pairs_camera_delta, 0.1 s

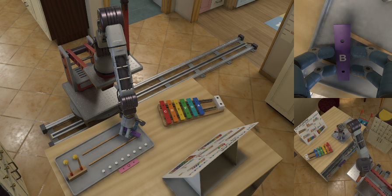R -92 181 1422, -2 67 75, -43 67 -61, 26, tips 18 -21 130, 18 21 130, -18 21 130, -18 -21 131. Base. Camera 1204, 2 -66 -75

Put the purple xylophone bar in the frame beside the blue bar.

position x=+0 y=+3 z=+4 grip=-1 thumb thumb_x=+0 thumb_y=+0 thumb_z=+0 index index_x=+0 index_y=+0 index_z=+0 middle middle_x=+0 middle_y=+0 middle_z=+0 ring ring_x=+0 ring_y=+0 ring_z=+0
